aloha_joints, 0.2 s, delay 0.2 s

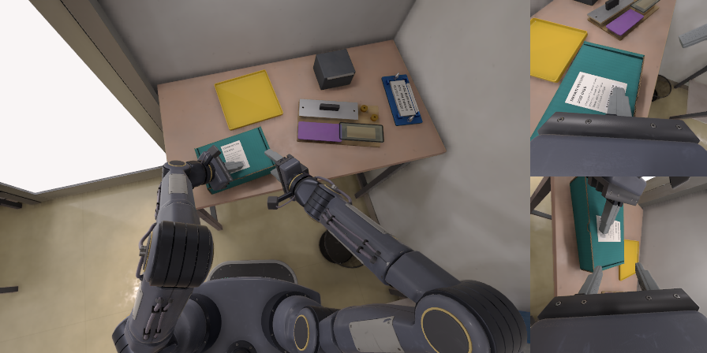R joints 10 13 18 126 -66 -6 127, 488 -101 173, 67 47 -58, 53 25 81, 60. L joints -52 56 -60 109 99 58 55, 517 5 83, 37 -65 -67, -87 -49 0, 0. Torso joints 499. Base. Camera 215 -72 891, 31 -1 -95, -3 -100 0
[-0.903, 0.969, -1.052, 1.904, 1.732, 1.017, 0.959, 0.00, 0.169, 0.225, 0.316, 2.197, -1.154, -0.107, 2.219, 0.54, 0.499, 0.000, 0.000, 0.000]

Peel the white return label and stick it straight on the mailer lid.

[-0.900, 0.973, -1.051, 1.902, 1.729, 1.015, 0.962, 0.00, 0.151, 0.228, 0.300, 2.197, -1.134, -0.111, 2.202, 0.54, 0.499, 0.000, 0.000, 0.000]
